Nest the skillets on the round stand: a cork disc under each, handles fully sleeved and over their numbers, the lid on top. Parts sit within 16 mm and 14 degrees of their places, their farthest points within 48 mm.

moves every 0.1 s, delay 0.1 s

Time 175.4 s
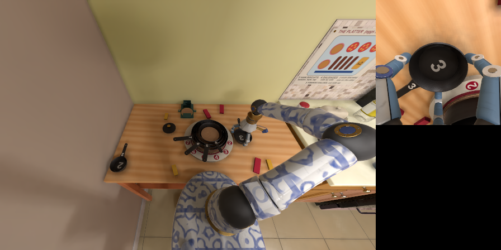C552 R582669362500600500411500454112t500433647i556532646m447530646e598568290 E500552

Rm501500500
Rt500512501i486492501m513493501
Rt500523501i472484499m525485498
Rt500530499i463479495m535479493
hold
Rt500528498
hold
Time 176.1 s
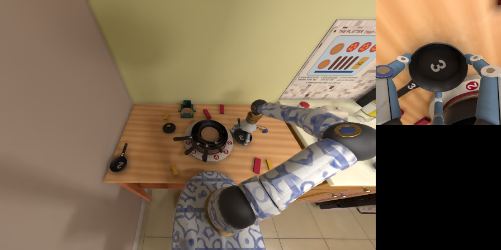C552 R583669362500600500411500454106t500436647i553532647m451529647e598568290 E500552

hold
R500495500
R499489500
R496479499500503500500
R491470499500506500500
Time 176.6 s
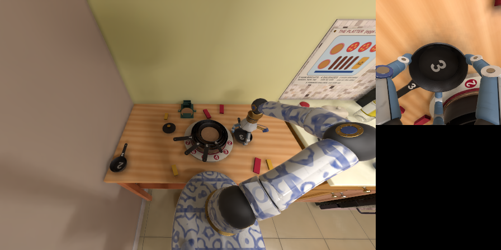C552 R582666361500600500411500454106t500436647i553532647m451529647e598567289 E500552

R483462499501511500500
R476459499500515500500
R471462498500516500500e480477496
R468467498500516500500
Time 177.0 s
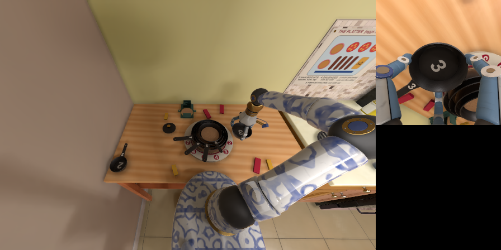C552 R574651361500600501404500471106t500436647i553532647m451529647e591558287 E500552

R464475498500517500500
R459483499500517501500
R455491498500517501500
R455497498500516501500
